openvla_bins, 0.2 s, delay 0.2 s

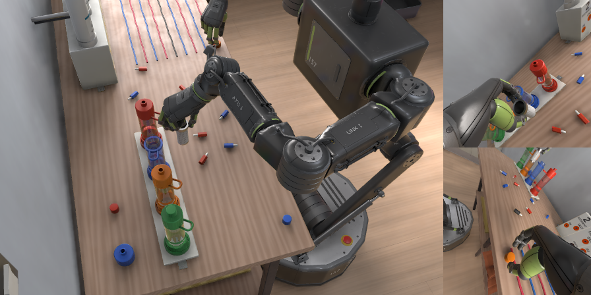R -14 -395 1616, 0 59 81, -42 74 -53, 34, tips 15 22 124, 24 71 125, 6 72 125, -10 41 66, -22 39 60. L -106 -61 1171, 0 58 81, 100 -8 6, 31, tips 15 -22 124, 23 -69 126, 7 -69 125, -10 -41 57, -22 -41 52. Base. Camera 1120, 0 -58 -81

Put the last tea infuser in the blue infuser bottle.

128 128 128 128 128 128 90 128 128 128 128 128 128 128 128 128 128 128 128 128 128 128 105 125 115 128 128 128 44 128 128 128 128 128 128 128 128 128 128 128 128 128 128 128 128 128 128
